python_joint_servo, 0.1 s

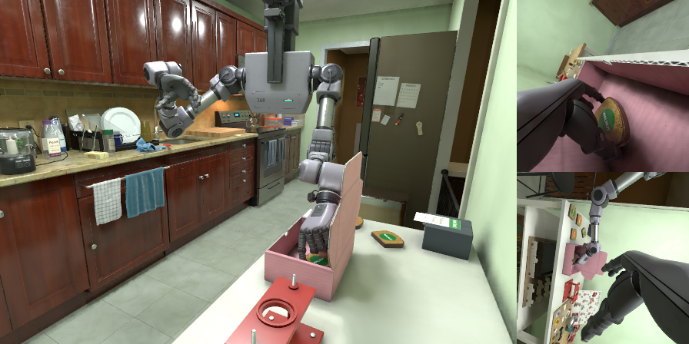R joints 24 45 131 89 -74 -82, 508 -220 385, 80 29 -53, -34 94 0, 96, tips 15 -12 123, 26 105 124, 5 106 125, -16 106 122, -40 102 103. L joints 28 -1 67 6 -52 -40, 665 259 24, 22 27 -94, -85 53 -5, 57, tips 15 2 125, 25 -95 126, 5 -45 63, -12 -42 56, -28 -39 51. Torso joints 611. Base. Camera 1320 286 404, -93 -27 -24, -28 96 2
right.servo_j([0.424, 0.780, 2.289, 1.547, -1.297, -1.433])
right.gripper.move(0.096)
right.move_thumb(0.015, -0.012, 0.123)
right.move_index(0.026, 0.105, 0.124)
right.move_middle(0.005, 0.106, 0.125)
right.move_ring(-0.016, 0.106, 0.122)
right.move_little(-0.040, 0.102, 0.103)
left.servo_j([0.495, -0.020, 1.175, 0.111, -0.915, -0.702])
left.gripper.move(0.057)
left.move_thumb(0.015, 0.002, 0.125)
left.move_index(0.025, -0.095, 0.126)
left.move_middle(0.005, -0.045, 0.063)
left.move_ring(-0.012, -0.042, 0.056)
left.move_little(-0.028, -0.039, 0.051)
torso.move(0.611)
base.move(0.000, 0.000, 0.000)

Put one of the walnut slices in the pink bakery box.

left.servo_j([0.495, -0.020, 1.169, 0.112, -0.909, -0.703])
left.gripper.move(0.056)
left.move_thumb(0.015, 0.003, 0.125)
left.move_middle(0.005, -0.044, 0.064)
left.move_ring(-0.011, -0.041, 0.056)
left.move_little(-0.027, -0.039, 0.052)
